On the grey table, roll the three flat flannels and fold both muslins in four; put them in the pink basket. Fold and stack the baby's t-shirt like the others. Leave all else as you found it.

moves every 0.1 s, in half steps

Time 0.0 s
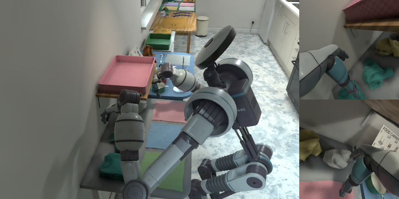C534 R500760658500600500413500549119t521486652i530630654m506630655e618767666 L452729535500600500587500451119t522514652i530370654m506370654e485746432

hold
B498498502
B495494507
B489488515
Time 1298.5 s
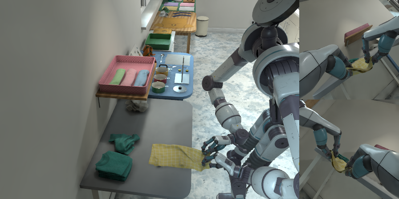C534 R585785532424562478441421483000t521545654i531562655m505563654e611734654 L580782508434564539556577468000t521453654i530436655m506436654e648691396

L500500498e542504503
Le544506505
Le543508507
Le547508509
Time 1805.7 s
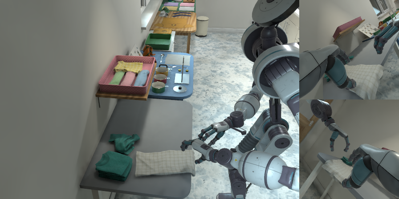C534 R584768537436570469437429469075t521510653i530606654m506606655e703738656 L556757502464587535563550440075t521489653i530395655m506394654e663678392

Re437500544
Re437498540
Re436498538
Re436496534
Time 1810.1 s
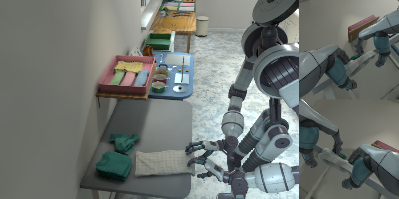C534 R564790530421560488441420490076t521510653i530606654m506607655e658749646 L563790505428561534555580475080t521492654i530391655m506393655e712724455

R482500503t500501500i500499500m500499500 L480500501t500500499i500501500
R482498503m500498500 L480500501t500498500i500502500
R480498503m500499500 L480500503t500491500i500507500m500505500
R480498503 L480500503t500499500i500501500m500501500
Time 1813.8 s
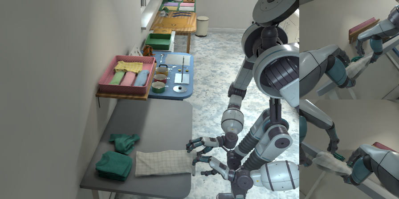C534 R563784531421560488441420490044t521526653i530590654m506590655e657748648 L570785504428561533555580474066t521485653i530399654m506398654e718719453

L506514502
L506514500
L506514500
L498514500500500502500t500504500i500496500m500497500
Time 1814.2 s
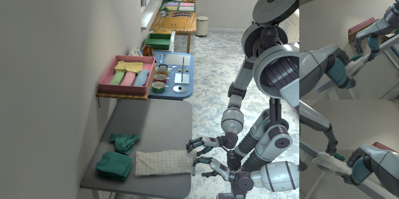C534 R563784531421560488441420490044t521526653i530590654m506590655e657748648 L571787504428561533555580474070t521487653i530397654m506397654e718719454

L492514503502500504500t500508500i500493500m500493500
L486512503502500504500t500509500i500492500m500492500
L488514501502500504500
L488512501502500504500
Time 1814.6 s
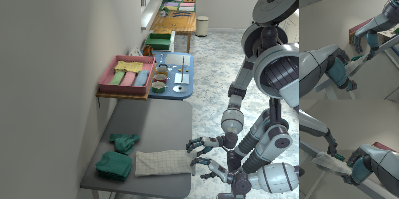C534 R563784531421560488441420490044t521526653i530590654m506590655e657748648 L568790504426558534552582476087t521496653i530388654m506388654e715723456

L488514501502500504500t501500500
L482508503t500503500i500497500m500497500
L480504503500500502500t500506500i500494500m500494500
L478500504m500494500
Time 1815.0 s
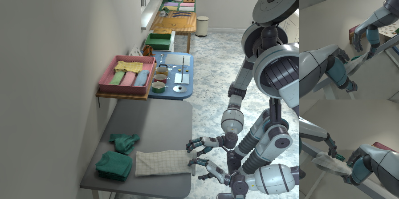C534 R563784531421560488441420490044t521526653i530590654m506590655e657748648 L565791505425556535551583477096t521500653i530384655m506384654e712726457

L478502504
L478502504
L476502504500500502500
L476500504
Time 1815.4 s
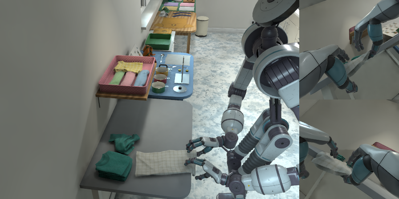C534 R563784531421560488441420490044t521526653i530590654m506590655e657748648 L560792505424555535550583477099t521502653i530382654m506382654e709728457

L478500504
L478500504
L476498504
L474496504
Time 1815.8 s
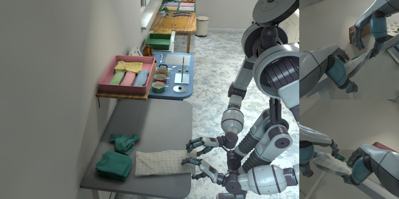C534 R563784531421560488441420490044t521526653i530590654m506590655e657748648 L555791506424555535550584477099t521502653i530382654m506382654e705730457

L474496504
L474496504
L476496504t500497500i500502500m500502500
L486492501t500494500i500506500m500505500
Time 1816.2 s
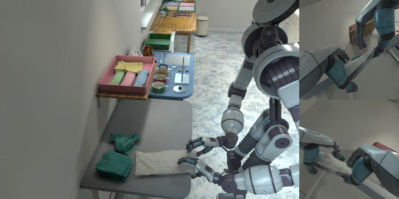C534 R563784531421560488441420490044t521526653i530590654m506590655e657748648 L550791507424555535550583477096t521500653i530384654m506383654e701732457

L498488498500500498500t500494500m500505500
L504484498t500499500i500501500m500501500
L506484498498500498500t500493500i500504500m500502500
L508490497498500496500t500498500i500502500
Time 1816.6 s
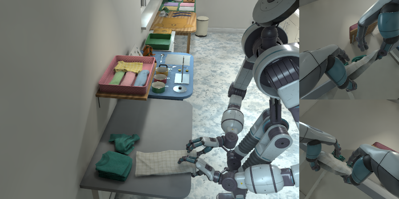C534 R563784531421560488441420490044t521526653i530590654m506590655e657748648 L551788506425557535551582476085t521494653i530389654m506387654e702731455

L512494499498500496500t500495500i500505500m500505500
L512496499498500496500t500496500i500505500m500505500
L512496499498500496500m500505500
L512496497498500496500t500495500i500503500m500502500
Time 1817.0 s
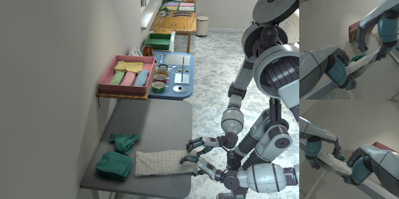C534 R563784531421560488441420490044t521526653i530590654m506590655e657748648 L553787506427559534554580475076t521490653i530394654m506392654e704729453

L512498497500500496500t501486500i500509500m500504500
L512498497t500498500i500503500m500503500
L512498497t500499500i500503500m500505500
L514498497i500501500m500505500
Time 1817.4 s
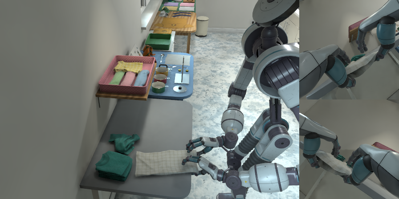C534 R563784531421560488441420490044t521526653i530590654m506590655e657748648 L556787505428560534555580475065t522484653i530400654m506397654e706727452

L514498499m500501500
L516498499t500489499i500508499m500502499
L514498497t500499500i500501500m500501500
L512498497t500498500i500503500m500505500
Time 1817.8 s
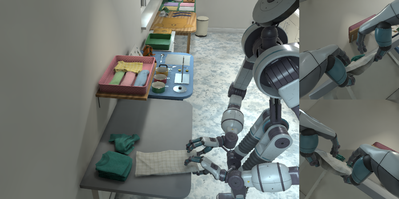C534 R563784531421560488441420490044t521526653i530590654m506590655e657748648 L559786505428560534555580475057t522480653i530404654m506400654e709725452

L510496497t500500501
L510496499t500498500m500505500
L510494499t500495500i500503500m500501500
L510494499t501487498i500509499m500503499
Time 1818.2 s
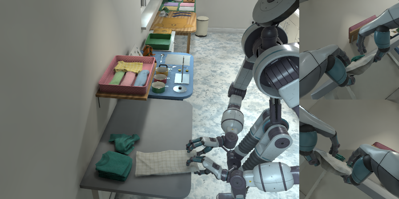C534 R563784531421560488441420490044t521526653i530590654m506590655e657748648 L561785505428560534555580475050t522476653i530407654m506404654e710724452

L510494497t500499500i500501500m500502500
L508494497t499501501i500501501m500504501
L508494497t499503501i500499501m500504501
L508494497t500496500i500503500m500500499
